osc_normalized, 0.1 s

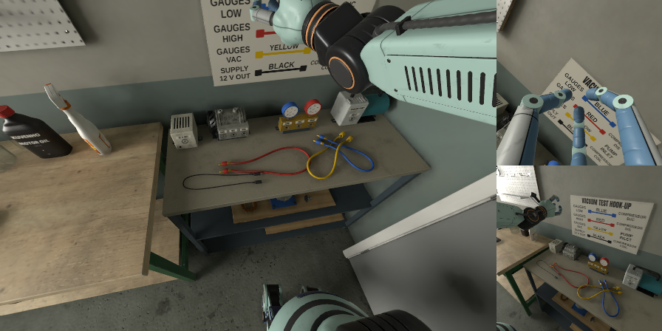R 529 202 561, 87 50 3, 48 -85 20, 26, tips 0 -21 146, 18 10 147, -18 10 147. Base. Camera 44 214 672, 58 3 -82, 6 -100 0

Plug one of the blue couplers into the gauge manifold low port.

[0.150, -0.028, -0.045, -0.095, -0.048, 0.039, 0.63, 0.000, 0.000, 0.000, 0.000, 0.000, 0.000, 0.000, 0.000, 0.000, 0.000, 0.000, 0.000]
